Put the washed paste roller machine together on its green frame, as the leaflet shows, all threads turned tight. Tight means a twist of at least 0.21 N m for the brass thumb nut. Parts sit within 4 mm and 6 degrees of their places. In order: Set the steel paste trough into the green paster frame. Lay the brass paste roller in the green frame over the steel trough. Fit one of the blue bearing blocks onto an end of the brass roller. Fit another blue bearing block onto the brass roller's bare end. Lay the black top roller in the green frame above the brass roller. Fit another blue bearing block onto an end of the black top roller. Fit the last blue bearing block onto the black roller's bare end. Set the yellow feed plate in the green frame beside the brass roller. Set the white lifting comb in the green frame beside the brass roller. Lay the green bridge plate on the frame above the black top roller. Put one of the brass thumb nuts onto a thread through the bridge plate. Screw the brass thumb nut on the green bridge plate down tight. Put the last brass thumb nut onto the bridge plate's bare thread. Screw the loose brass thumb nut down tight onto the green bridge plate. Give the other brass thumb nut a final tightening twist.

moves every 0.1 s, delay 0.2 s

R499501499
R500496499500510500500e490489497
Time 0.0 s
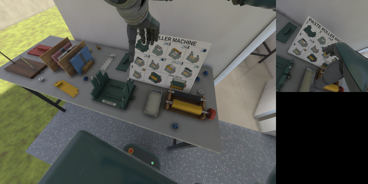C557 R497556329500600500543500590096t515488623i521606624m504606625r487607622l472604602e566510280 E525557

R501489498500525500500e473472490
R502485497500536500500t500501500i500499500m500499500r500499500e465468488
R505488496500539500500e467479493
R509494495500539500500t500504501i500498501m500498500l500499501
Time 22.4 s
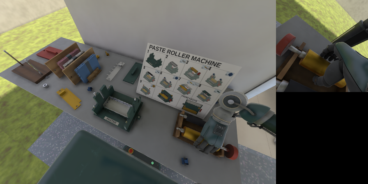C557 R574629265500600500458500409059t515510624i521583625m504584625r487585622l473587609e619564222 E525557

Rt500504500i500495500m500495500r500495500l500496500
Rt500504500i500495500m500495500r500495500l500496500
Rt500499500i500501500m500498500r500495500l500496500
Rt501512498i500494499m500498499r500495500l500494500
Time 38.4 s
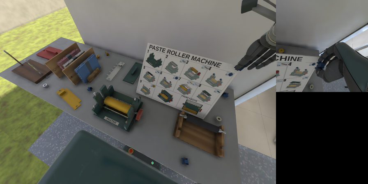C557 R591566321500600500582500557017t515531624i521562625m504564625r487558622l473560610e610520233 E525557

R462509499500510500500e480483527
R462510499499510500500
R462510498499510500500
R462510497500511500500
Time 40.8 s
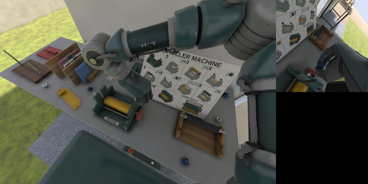C557 R497591301501600500595499470017t516531624i521562625m504563624r487558622l473560610e547521292 E525557

R494508497t500506498i500495499m500499500e499516506
Rt501504499
Rt501503499i499496499
R500500499500500500500
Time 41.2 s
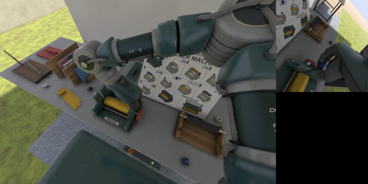C557 R491596299501600500591499458018t516531624i521562625m504564625r487557622l473560610e542527295 E525557

R501502499t500502499i500497499m501500500
R501507499500501499500t500504499m500501500
R502514499t500506499i500496499m500499500e501514505
R501518499500501499500t501508498i500495498e503523507
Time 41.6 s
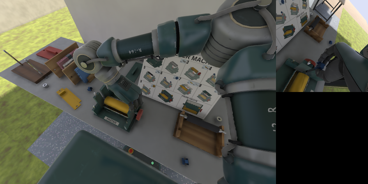C557 R491596299500600500591499458019t516529624i521562625m504563625r487557622l473560610e542527295 E525557

R501519499t501508498m500498499e503522506
R500522499i499494499m500498499l500499500e501524506
R499526499i499494499e503529506
R499528499t501509498i499493499m500498500e502536506
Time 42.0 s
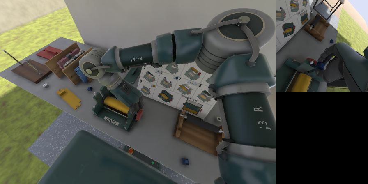C557 R491602299502600499590498457018t515530624i522562625m504564625r487557622l473560610e543535298 E525557

R499527499t501508498i500494498r500498499e503534504
R500521499t501507498e503526502
R501515498t500504499i500496499m500499499e502519501
R501508499t500502500i500499500m500500499r500500501e502509500
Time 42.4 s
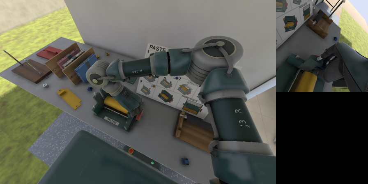C557 R491613299502600499590498457017t516530624i521562626m504563625r487558622l473559610e543549300 E525557

R500503499t500501500i500501500m500501500r500501501l500501500e502503500
Rt500500499i500502500m500502501r500502500l500502500
Rt500499500i500503500m500503501r500503500l500503500
Rt500498500i500503500m500503500r500504500l500503500
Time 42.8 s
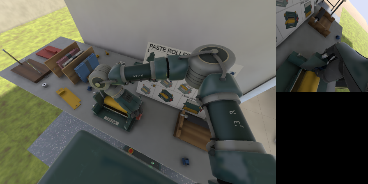C557 R492616299502600499590498457019t515529624i521562626m504563625r487558622l473560610e544553300 E525557

Rt500497500i500504500m500503500r500504500l500503500
Rt500496500
Rt500496500m500502500
Rl500501500
